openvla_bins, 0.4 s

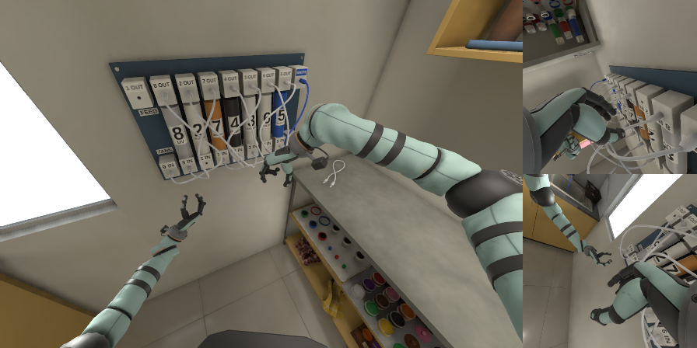R 38 21 485, -1 78 63, -96 -18 21, 31, tips 13 9 104, 13 69 105, 5 36 62. L -257 87 644, -2 -99 -10, -87 6 -48, 25, tips 13 -20 105, 18 -58 105, 3 -58 105. Base. Head 4 38. Camera 1504, 0 -77 -64

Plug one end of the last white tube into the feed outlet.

128 128 128 128 128 128 100 128 128 128 128 128 128 128 128 128 155 178 77 132 130 133 81 128 128 128 128 128 128 128 128 128 128 128 128 128 128
